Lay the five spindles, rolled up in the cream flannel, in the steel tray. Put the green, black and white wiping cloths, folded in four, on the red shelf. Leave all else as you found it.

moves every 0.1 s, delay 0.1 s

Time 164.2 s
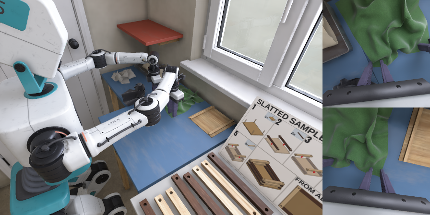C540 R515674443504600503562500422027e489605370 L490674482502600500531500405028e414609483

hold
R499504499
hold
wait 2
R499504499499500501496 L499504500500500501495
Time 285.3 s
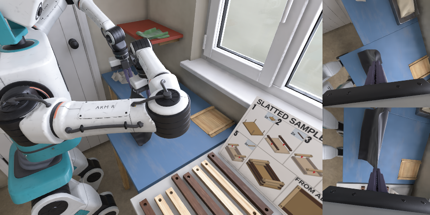C540 R494625397513599509584484552002e505564320 L463630447515599509594483528002e399529479

R512513507 L512513507
R512513507 L512513508
R511513507 L512513508
R511513507500500500500 L512513508500500501500
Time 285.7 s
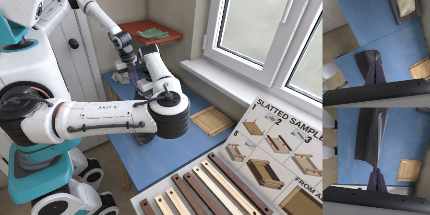C540 R499631401512599508584485553002e505567322 L468636450514599508595484528002e404533479

R512513507 L511514507
R512513507 L511513507
R512513507500500500500 L512513508500500500500
R512513507 L512513508e506519505
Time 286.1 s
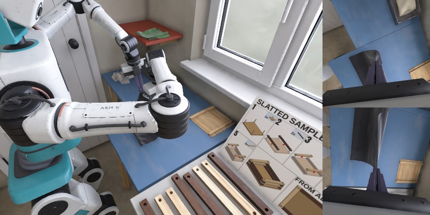C540 R505638404512599508584486552002e505570325 L474642453513599508595485529002e408538479

R512513507 L512513507e506520505
R511512507500500500500 L511513508500500501500e507515501
R509509505 L509510506
R506507503 L505506503
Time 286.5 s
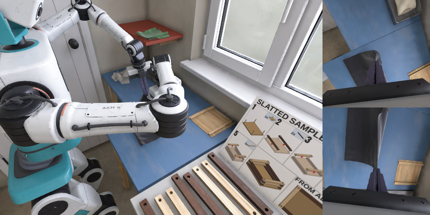C540 R510643408512599507584486552002e505572328 L479648457512599507595486529002e411546480

L502502502
L501501501
hold
hold
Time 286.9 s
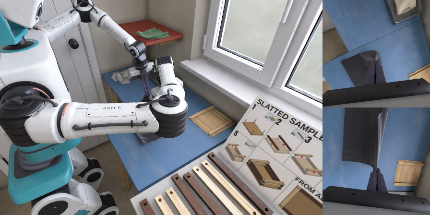C540 R511645409512599508584486552002e505573328 L481649458512599507595487529002e412547480

hold
R504500502 L503500502
R508500504 L506500504500500499500
R510501506500500499500 L510501507
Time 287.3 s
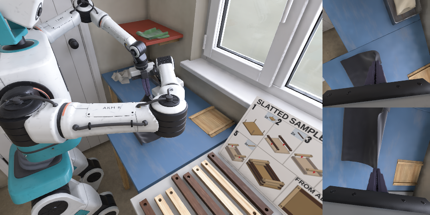C540 R512645409512599508584486552002e505573329 L482649458512599507595486529002e412547480

R512500508 L512501508501500499500
R514500508501499499500 L513500508502500499500
R514500508501499498500 L514500509502500498500
R514501508501500498500 L514500508
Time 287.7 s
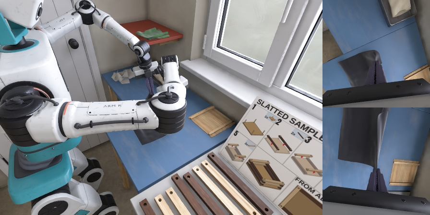C540 R517645412513599508584485553002e505574332 L486650461513599508595485529002e414549479

R514501508501500498500 L513500508501500499500
R514500508 L513500508501500499500
R513500508501500498500 L513501508501500498500
R513500508 L513501509501500498500
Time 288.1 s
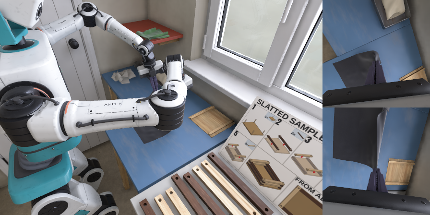C540 R524645416515598510583482553002e504574335 L493650465515598509594483529002e416552478

R513500507 L513500509
R511500506500500499500 L510500506501500499500
R507500504 L506501504
R503500502
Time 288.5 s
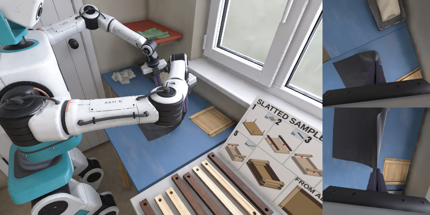C540 R528646419517598510583481552002e503574338 L497650468517598510594481528002e418554477

L501500501
hold
hold
R496501497501500499500 L497501499501500500500
R491502495501500498500 L493502497501500499500
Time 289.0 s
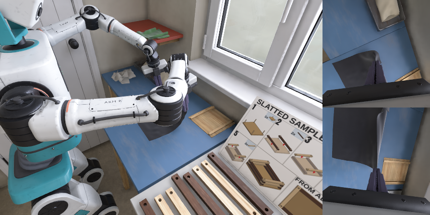C540 R529646420517598511583480552002e503574339 L498650468517598511594480528002e419555476

R487502494501500498500 L491503497
R485503493501500498500 L489504497501500499500
R483504493502500498500 L488505496501500499500e493500507
R483503492502500498500 L488504495501500499500e491502509
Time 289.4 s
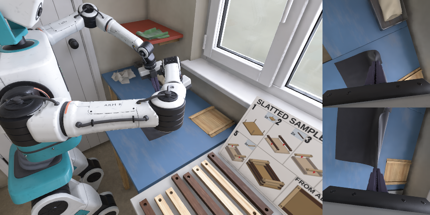C540 R523647417521597513582476552002e504575334 L494652467519597512593478528002e417553478

R484503492502500497500 L488505495501500499500
R484504492502500497500 L489505495502500498500
R484505493502500496500 L488505495502500498500e493500506
R485505493503501495500 L488504495502500497500e490505510
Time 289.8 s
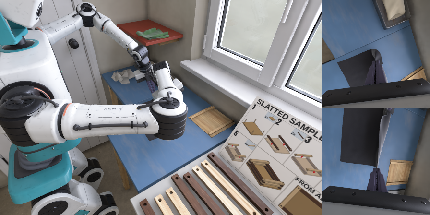C540 R516648413525595516581470550002e505575329 L489654464522596514593475527002e414552481

R485505493503501495500 L488505495502500497500e490509511
R486505492503501495500 L488505494502500497500e491510510
R486506492504501495500 L488505494502500497500e491513510
R485506493504501495500 L488504495503500496500e490513510
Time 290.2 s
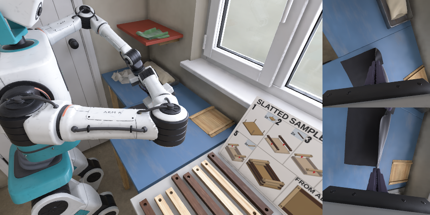C540 R509650410533592521579461547002e505577325 L483656462527595517591470527002e410556485

R485506493503501495500 L488504495503500496500e489514510
R486506493503501495500 L488505494502500497500e490515509
R487508493504501494500 L489507495502500497500e491517508
R488509493504501494500 L490507495503500496500e491519508
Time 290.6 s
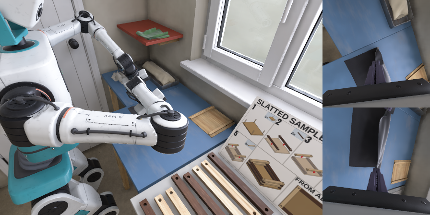C540 R503653407539589525577454544002e505580322 L479657460531593520590464526002e405562489

R488510494504500494500e499505500 L490508495503500495500e492521506
R488511494504500493500e497515500 L490508495503500495500e492521505
R488512494504501493500 L490509496503500495500e492522504
R489511494504501494500 L490508496503500495500e491525503
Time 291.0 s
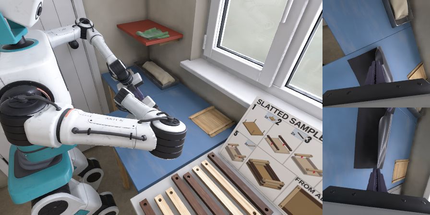C540 R497658404549582531572443540002e504585321 L474661457538589524587456524002e401571492

R489510494504500494500 L490508496503500496500e490529502
R488511494504500494500 L491508496503500496500e488533501
R488513496504500494500e500499519 L491509496503500495500e488532499
R488513497504500494500e504470544 L491509496503500495500e488528499
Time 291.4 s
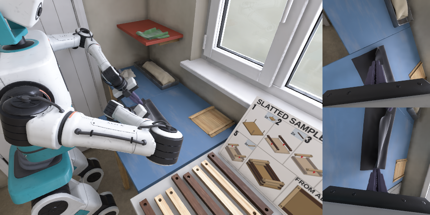C540 R492663402556575535566434536002e502592322 L470665455544585528584450522002e397583493

R490513495503500494500e500456562 L492510496503500496500e490527497
R493513494502501495500e492462564 L492510496502500497500e490525496
R496511494502501496500e488478548 L494508497502500497500e492518497
R497507496501501498500e490491529 L496505498e494511498
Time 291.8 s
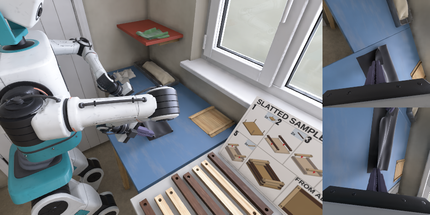C540 R488668400562568540560426532002e501578345 L466669453549582531581445520002e392595492

R499503498500501499500e495497513 L498502499501500499500
R500501499e498499505
hold
hold
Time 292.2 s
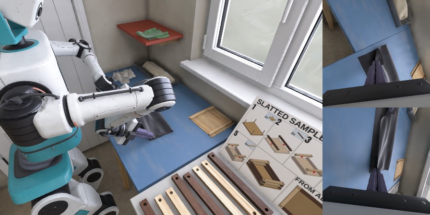C540 R488670399563566540559425531002e499576353 L465670453550581532580443519002e390598492

R499499500500500500515 L501498499500500500515
R498498500 L501496499499500500500e497503500
R499498499 L501497500
R499499500
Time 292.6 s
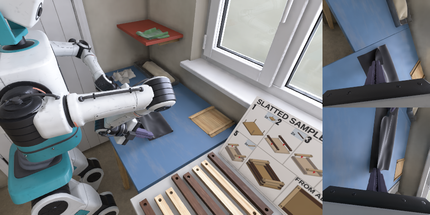C540 R487669399563567540559426531002e499575353 L466669453550581531580443520002e390598492

R499499500 L500499500
R498499499 L500498500e497506498
hold
R499500499500500501500 L500499500
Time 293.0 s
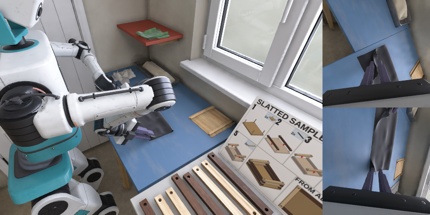C540 R487669399563567540559425531017e499575353 L466668453550581531580443520017e389599492

R496500496498500504500 L501496500499501503500
R491499492496500506500 L502493500498503507500
R487498488494500509500 L503490500498504510500
R487498485493500511500 L504488499497506511500
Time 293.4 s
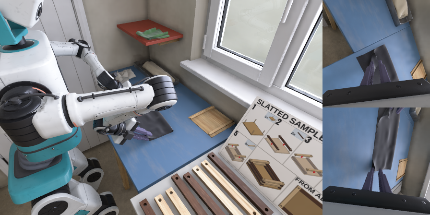C540 R484669396558572537564431534017e499573351 L466666453545585528584449518017e389598492

R495497481493500512500e509480471 L507490499497507511500
R503496479492500513500e511481455 L509495498498507510500
R508495478492500513500e509482448 L511497498498507509500
R509494478492499512500e505485448 L511498498498507508500
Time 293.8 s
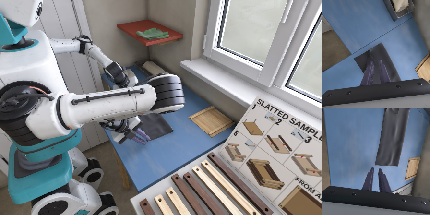C540 R483667388544586527575448541017e503566339 L469663452533592521593464511017e394592492

R511494478492499512500e501485450 L512497499498507508500
R511494477492499512500e498487452 L511498499498508509500
R512493477493500512500e495490455 L511498499497507508500
R513491477493500510500e493496459 L510499498497506507500
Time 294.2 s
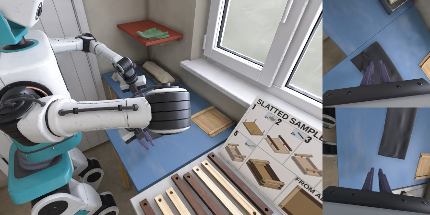C540 R488664378527595517582468547017e504559317 L474662452523596514597477501017e400589490

R516488478495499508500e491500456 L509500498498506505500
R517486477496499506500e489507454 L508502499498505504500
R519485475497499504500e486510457 L507503499498504504500
R519485474497499504500e484510461 L507503499499504504500
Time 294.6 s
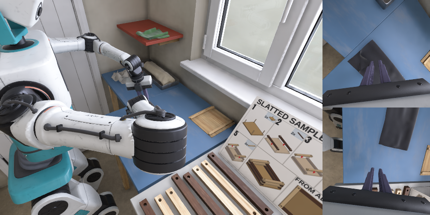C540 R495658368516598511585480549017e501559297 L478662451516598509599485494017e405588487

R521484475497499504500e485505470 L507503499499504504500
R520484475496499504500 L506503499498504504500
R520484476496499504500 L507503499498504504500
R520484476497499504500 L507503499498504504500
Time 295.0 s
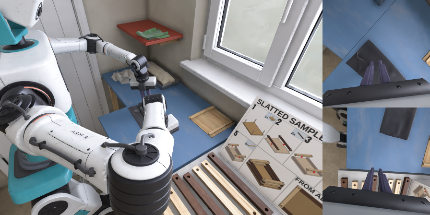C540 R504651357510599507585488551017e494562282 L481663450510599505599491488017e409588484

R520484476497500503500 L507502499498504504500
R520484475497500503500 L507502500498504503500
R520484476497499504500 L507503499498504503500
R519485477497499504500 L506503499498504504500
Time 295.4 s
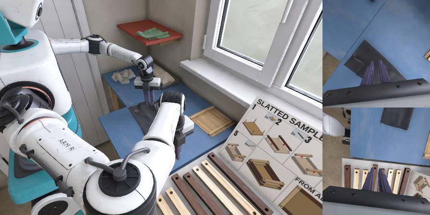C540 R513644347504600504585495552017e489562275 L484664450504600502598496482017e413588481

R515488482497500503500 L505502499499503503500
R510492488498500502500 L503501500500502502500
R505496494
hold
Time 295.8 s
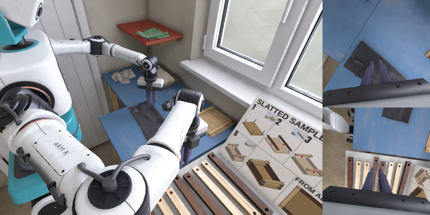C540 R519640340500600501585500553017e487562272 L486665450500600500598500478017e417588478

hold
hold
L498503501
L495507502
L492510504
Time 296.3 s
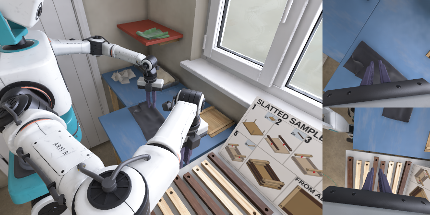C540 R519640340500600500585500553017e487562272 L486666450500600500598500478017e417589478

L491511505
L490511505
L489511504
L487508503499500500500
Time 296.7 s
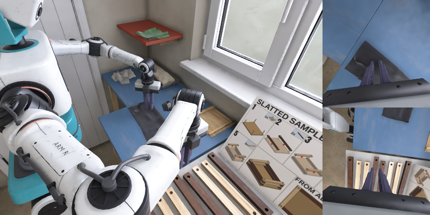C540 R519640340500600500585500553017e487562272 L481671452500600500598500478017e413591480

L485505502
L485502502
L484501502
L484501501
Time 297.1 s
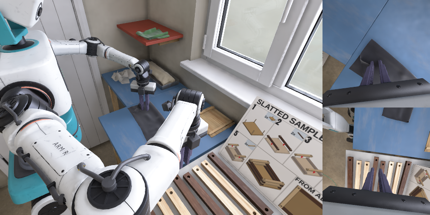C540 R519640340500600500585500553017e487562272 L475673453500600499598499478017e408592484

L484501501
L484500502
L484500502
L484500502
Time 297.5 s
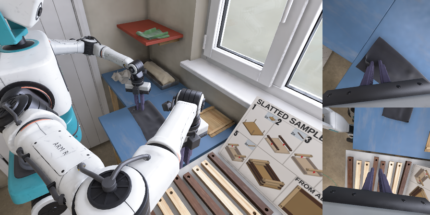C540 R519640340500600500585500553017e487562272 L468673454501600500598499478017e403592488

L483500502
L484500502
L484500502
L484500503
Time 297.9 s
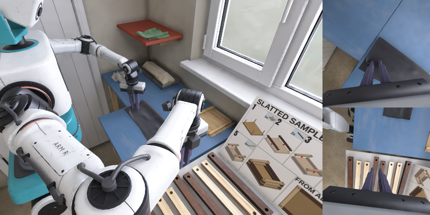C540 R519640340500600500585500553017e487562272 L461673454500600500598499478017e397592491

L484500503e488495507
L484500503
L484499503
L485498502
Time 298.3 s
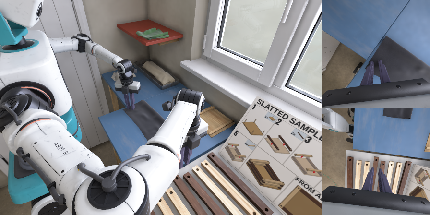C540 R519640340500600500585500553017e487562272 L454673456501600500598499478017e391590494

L485496502
L486494502
L487492502
L490493501
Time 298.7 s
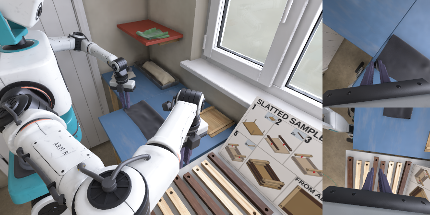C540 R519640340500600500585500553017e487562272 L447671456500600500598499478017e385589496

L494496501
L497498500
hold
hold
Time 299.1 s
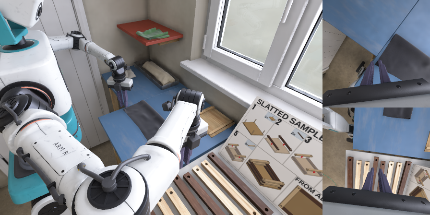C540 R519640340500600500585500553017e487562272 L445669457500600499598500478017e383588497

hold
L503494499501504500503
L506487498501509500510
L511484494500513500500
L516485491500515500519
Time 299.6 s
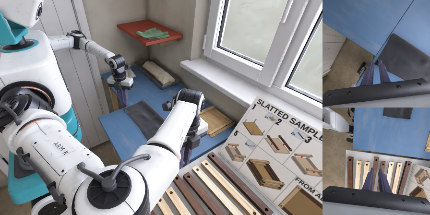C540 R519640340500600500585500553017e487562272 L446666456500600500596500472017e384587497

L521490488500515500500
L525496484500515500509
L526499483500516500500
L527500483500516500508
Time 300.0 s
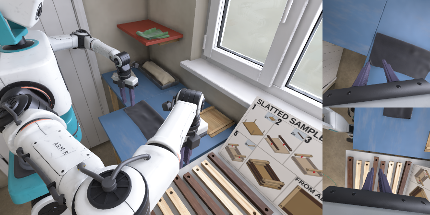C540 R519640340500600500585500553017e487562272 L455662451500600500587500451045e394586494

L527500484500516500500
L527500484500516500509
L527500483500515499500
L527500483500515499509
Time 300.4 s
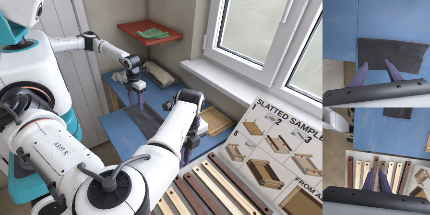C540 R519640340500600500585500553017e487562272 L467662444499600500572501431062e406586487

L527500483500516499500
L526500484500515499503
L520500488500512499500
L513500492500508499500
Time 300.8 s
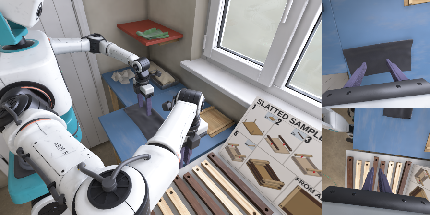C540 R519640340500600500585500553017e487562272 L479662437500600500554500416074e417586478

L507500496
hold
L500500500500500500500
hold
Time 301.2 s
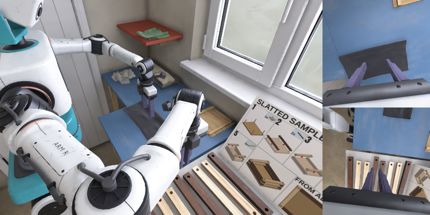C540 R519640340500600500585500553017e487562272 L482662435500600500548500412074e420586475

hold
L499504500500498500500
L497509501500497500500
L495513502500495500500
L494515501500494500500
L494516501500495500500
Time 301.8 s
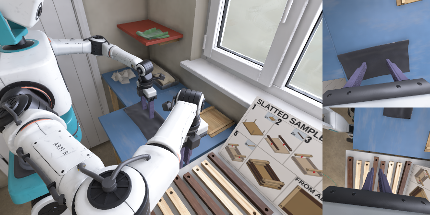C540 R519640340500600500585500553017e487562272 L481665435500600500552500414074e419588476

L495516501500497500500
L497513501500498500500
L499509501
hold
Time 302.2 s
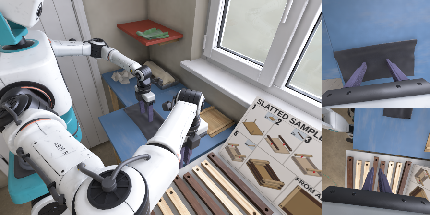C540 R519640340500600500585500553017e487562272 L479671435500600500556500417074e417591476

hold
hold
L500501499
L500503500
L500504500
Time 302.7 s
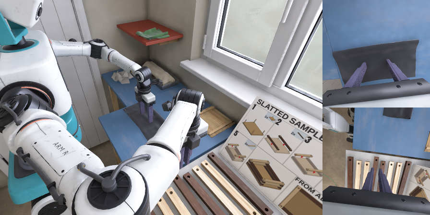C540 R519640340500600500585500553017e487562272 L479673435500600500557500418074e417592476

L500504500
L500504500
L500505500
hold
hold
L500504500500500500493
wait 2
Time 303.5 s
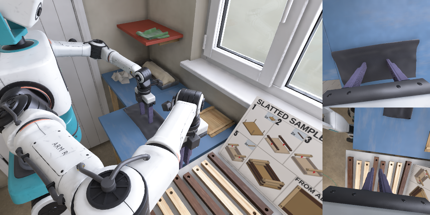C540 R519640340500600500585500553017e487562272 L479674435500600500557500418074e417592476

L500504500500500500504
hold
hold
L500504501500500500494
hold
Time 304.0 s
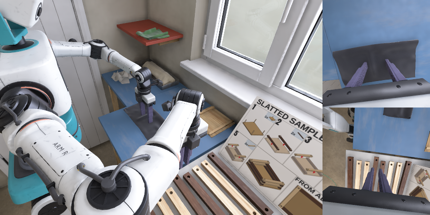C540 R519639340500600500585500553017e487562272 L479674435500600500557500418068e417592476

hold
hold
hold
hold
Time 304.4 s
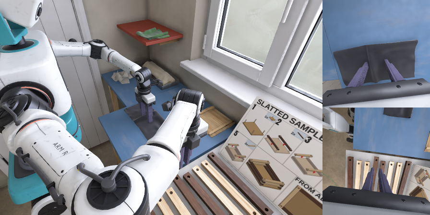C540 R519639340500600500585500553017e487562272 L479674435500600500557500417062e417592476

L499504500500500501493
hold
L499504500500500500500
hold
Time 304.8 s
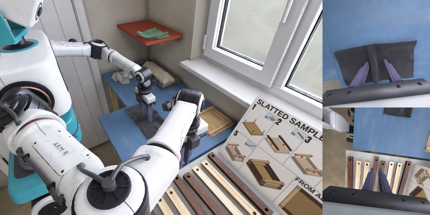C540 R519639340500600500585500553017e487562272 L479674435500600500557500418055e418592476

L499504501500500500494
hold
hold
hold
L499505500500500501493
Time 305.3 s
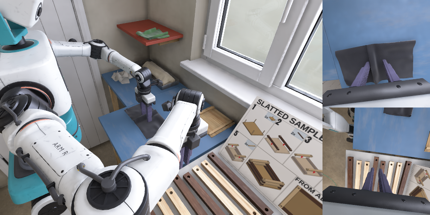C540 R519639340500600500585500553017e487562272 L479674435500600500557500417049e417592476

hold
L499504500
L499504500500500500500
L499504500500500500494
hold
